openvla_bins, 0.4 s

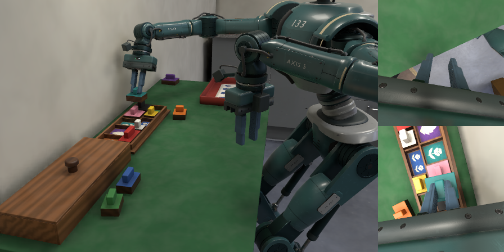R -186 -129 1263, -13 99 -2, -95 -12 28, 15. L 134 25 825, 0 92 40, 81 -24 54, 31. Base. Camera 490, 0 -92 -40

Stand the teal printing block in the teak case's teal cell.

115 155 78 127 119 124 0 128 128 128 128 128 128 72 128 128 128
